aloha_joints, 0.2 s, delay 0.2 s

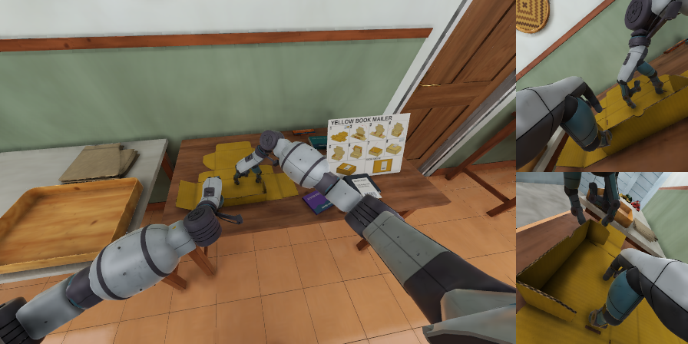R joints 64 24 -45 78 75 -76 -57, 737 -42 802, 0 1 -100, 1 100 1, 53, tips 21 8 153, 21 107 155, 8 54 91. L joints 50 43 -63 127 -18 -77 75, 624 88 877, 47 1 -88, -88 -2 -47, 28, tips 22 -24 151, 23 -90 149, 8 -56 79. Torso joints 494. Base. Head -9 47. Camera 183 -12 1460, 67 -10 -73, -15 -99 0
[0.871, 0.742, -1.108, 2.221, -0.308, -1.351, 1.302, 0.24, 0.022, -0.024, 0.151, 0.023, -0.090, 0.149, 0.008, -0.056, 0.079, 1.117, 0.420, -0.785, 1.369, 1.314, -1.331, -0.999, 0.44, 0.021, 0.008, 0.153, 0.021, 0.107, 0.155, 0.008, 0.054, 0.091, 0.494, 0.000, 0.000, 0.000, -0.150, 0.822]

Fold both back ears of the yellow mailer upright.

[0.953, 0.811, -1.064, 2.290, -0.147, -1.338, 1.238, 0.14, 0.023, -0.033, 0.151, 0.024, -0.083, 0.148, 0.008, -0.054, 0.083, 1.152, 0.422, -0.783, 1.385, 1.329, -1.377, -0.978, 0.43, 0.022, 0.012, 0.153, 0.021, 0.105, 0.155, 0.008, 0.054, 0.093, 0.493, 0.000, 0.000, 0.000, -0.151, 0.822]
